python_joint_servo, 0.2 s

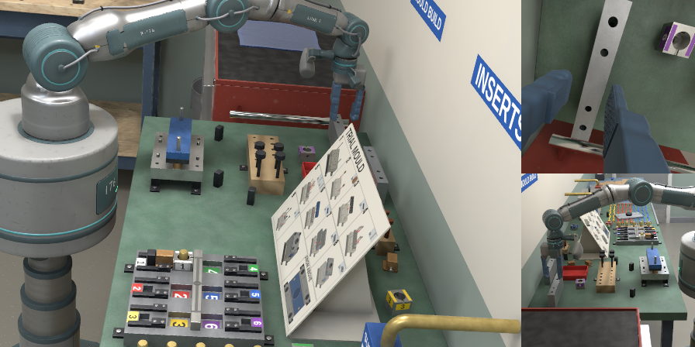R joints -34 69 38 0 72 -68, 668 430 104, 0 0 -100, -98 -21 0, 40. Torso joints 276. Base. Camera 679 -1538 967, -9 87 -48, 98 16 11
arm.servo_j([-0.594, 1.207, 0.664, 0.000, 1.262, -1.188])
arm.gripper.move(0.040)
torso.move(0.276)
base.move(0.000, 0.000, 0.000)

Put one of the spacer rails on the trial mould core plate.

arm.servo_j([-0.593, 1.223, 0.663, 0.000, 1.246, -1.188])
